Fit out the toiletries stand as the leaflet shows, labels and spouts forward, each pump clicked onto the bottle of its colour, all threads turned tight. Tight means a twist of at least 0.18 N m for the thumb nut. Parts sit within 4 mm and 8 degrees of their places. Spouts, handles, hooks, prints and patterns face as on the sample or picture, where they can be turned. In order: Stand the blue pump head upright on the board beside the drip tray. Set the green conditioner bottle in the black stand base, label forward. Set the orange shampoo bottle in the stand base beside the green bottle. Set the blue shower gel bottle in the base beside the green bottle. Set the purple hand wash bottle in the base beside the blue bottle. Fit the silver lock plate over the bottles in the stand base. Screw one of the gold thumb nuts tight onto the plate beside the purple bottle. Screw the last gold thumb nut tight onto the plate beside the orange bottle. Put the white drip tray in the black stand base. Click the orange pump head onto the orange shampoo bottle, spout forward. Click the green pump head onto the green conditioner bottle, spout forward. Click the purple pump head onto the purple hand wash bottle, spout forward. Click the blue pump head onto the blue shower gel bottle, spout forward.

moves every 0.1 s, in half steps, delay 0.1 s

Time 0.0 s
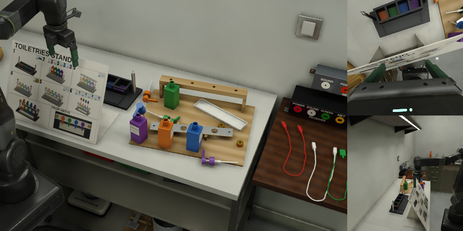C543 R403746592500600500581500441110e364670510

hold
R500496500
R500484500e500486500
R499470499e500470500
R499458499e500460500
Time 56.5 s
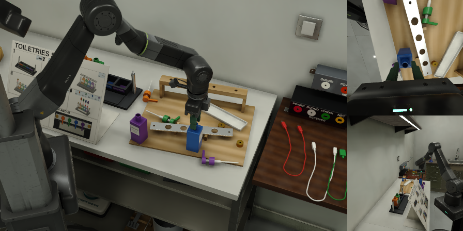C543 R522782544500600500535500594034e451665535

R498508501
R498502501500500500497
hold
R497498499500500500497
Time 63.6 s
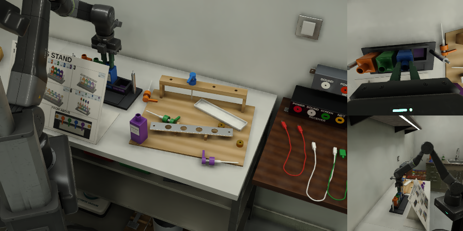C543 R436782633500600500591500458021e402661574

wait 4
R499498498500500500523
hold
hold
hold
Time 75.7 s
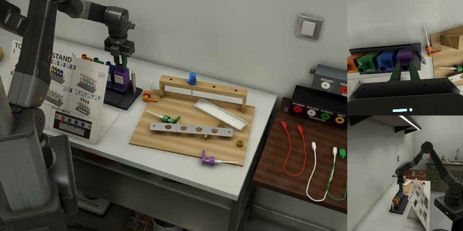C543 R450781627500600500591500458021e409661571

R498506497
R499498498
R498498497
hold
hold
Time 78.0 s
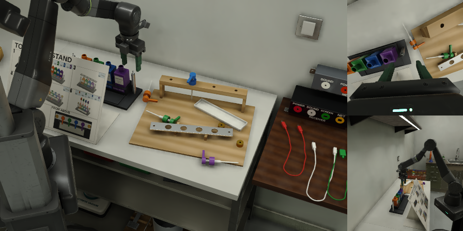C543 R466773613499600500576500435060e416656561

R572526431500538500500
R574526430500538500500
R572526431499538498500
R571526430499538498500
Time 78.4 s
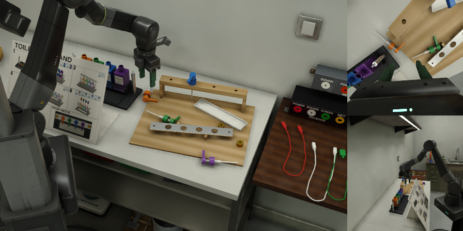C543 R482779598499600500554500416060e427659557

R572526431499538498500
R572526431500538500500
R572526431500536500500
R572526431499536498500
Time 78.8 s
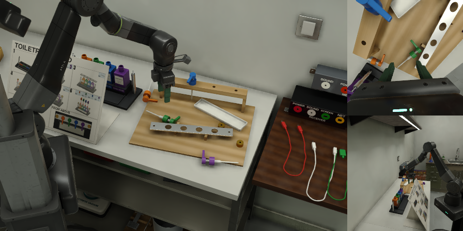C543 R498785583499600500528500404060e439664553

R571526434501538497500
R566524438501536497500
R558522443499532498500
R544516455500524500500
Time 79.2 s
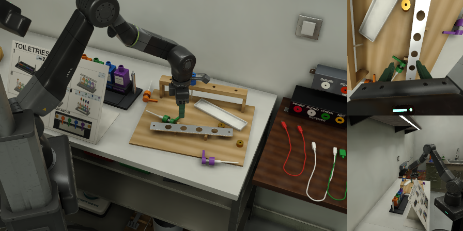C543 R513791569500600500501500400060e450669548

R532512469500516500500
R519506482499510498500
R509502492
R502500496500502500500
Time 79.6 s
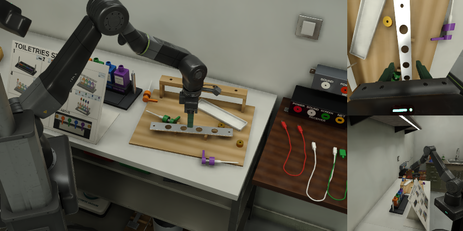C543 R520793563500600500490500401060e454672546

hold
hold
hold
hold
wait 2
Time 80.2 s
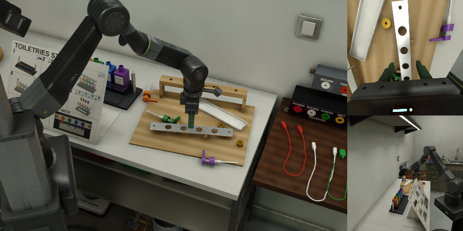C543 R520794563499600500489500401060e454672546

R498498501
R497498502
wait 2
R499500498
R500510500
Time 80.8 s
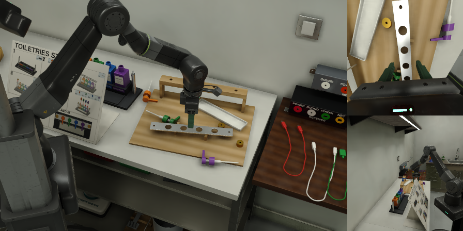C543 R520794563499600500489500401060e454672546

R498520501501500497500
R498534501
R497544499
R499540498
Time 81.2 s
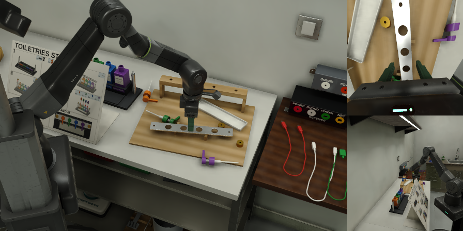C543 R520801563500600500489500401060e456676548

R499528498500500500495
R497514499
R497506499
R497502499500500500495
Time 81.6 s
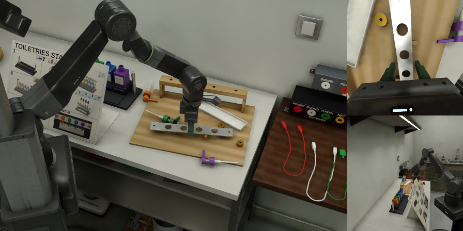C543 R520805563500600500489500401055e458678549

hold
R498498501500500500495
hold
R499498498500500500495
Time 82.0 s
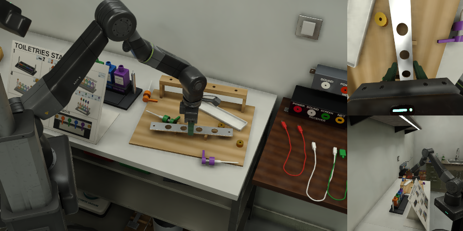C543 R520805563500600500489500401045e458678549

hold
R497498499500502500495
R498498501
R498492501
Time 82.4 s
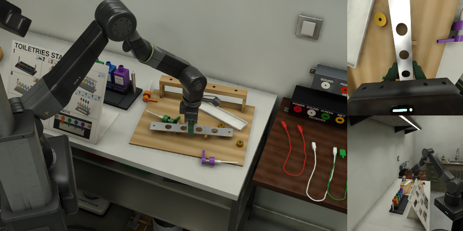C543 R520805563500600500488500401041e458678549

R497482499
R488466508
R474452518
R451446538500504500500
